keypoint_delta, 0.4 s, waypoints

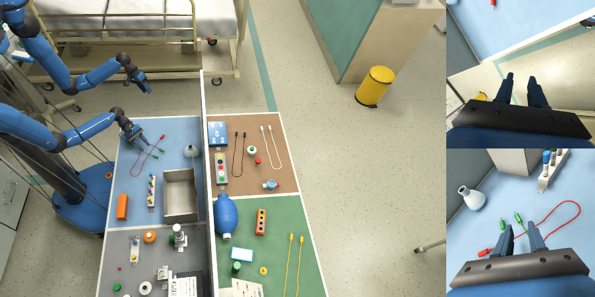R -373 1270 848, 59 67 -45, -69 13 -72, 32. L -396 1175 1180, 39 92 -7, -80 38 46, 32. Base. Camera 1338, 4 83 55, 100 -4 0

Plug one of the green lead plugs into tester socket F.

R503513495505501517520489504 L529501445507495458516487499 B500500500
